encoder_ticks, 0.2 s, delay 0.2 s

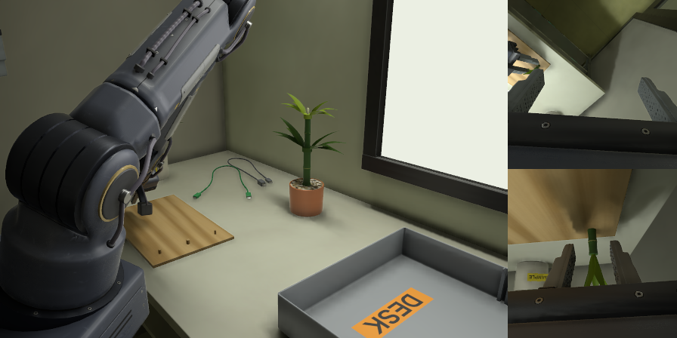R joints 5 54 19 120 2 -21 -55, 468 7 718, 45 54 -71, -76 65 0, 40. L joints -16 -1 3 101 -19 88 21, 345 207 1030, 0 0 -100, 0 100 0, 110. Torso joints 398. Base. Camera -330 -507 1110, 91 23 -34, 23 -97 -2
2109,2657,2260,3415,2068,1810,1427,40,1864,2032,2084,3193,1833,3046,2289,110,398,0,0,2048

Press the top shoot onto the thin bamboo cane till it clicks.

2092,2697,2251,3379,2070,1802,1426,40,1864,2032,2083,3193,1834,3046,2289,110,398,0,0,2048
